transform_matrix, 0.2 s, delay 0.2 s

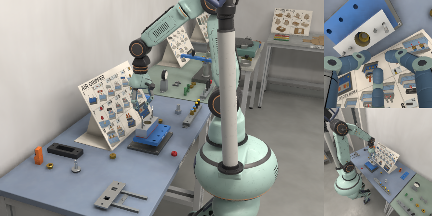R 324 17 173, 0 2 -100, 91 41 1, 25, tips 0 -21 147, 18 10 146, -18 10 147. Base. Camera -201 1256 768, 30 -86 -41, -94 -34 3
matrix: -0.414 0.910 0.000 0.324 0.910 0.414 0.017 0.017 0.015 0.007 -1.000 0.173; gripper: 0.025; thumb: 0.000 -0.021 0.147; index: 0.018 0.010 0.146; middle: -0.018 0.010 0.147
base: 0.000 0.000 0.000

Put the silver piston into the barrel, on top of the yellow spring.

matrix: -0.299 0.954 -0.003 0.363 0.954 0.299 0.017 0.104 0.017 0.002 -1.000 0.151; thumb: 0.000 -0.020 0.147
